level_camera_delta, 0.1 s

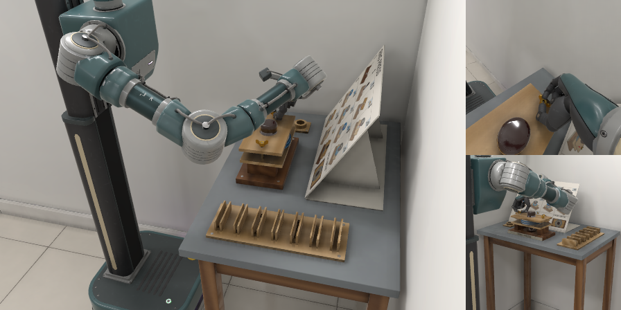R 87 653 1152, -26 96 5, -8 -7 99, 2, tips 18 34 106, 19 57 108, 6 44 65, -10 42 58, -22 41 53. Base. Camera 1540, -3 56 83, 100 5 0

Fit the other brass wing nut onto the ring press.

R500502500500505500498t500502499i501496498m500500500l501500499
